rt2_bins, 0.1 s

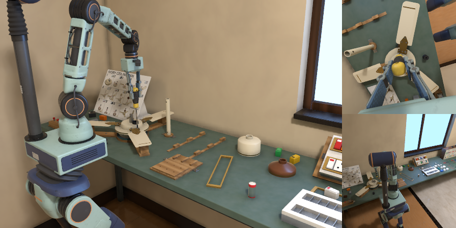R 431 85 256, 1 -3 -100, -100 10 -1, 31. Base. Camera -651 -1167 689, 69 65 -31, 67 -74 -3

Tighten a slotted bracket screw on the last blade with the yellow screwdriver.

0 128 128 128 127 129 83 215 128 128 128
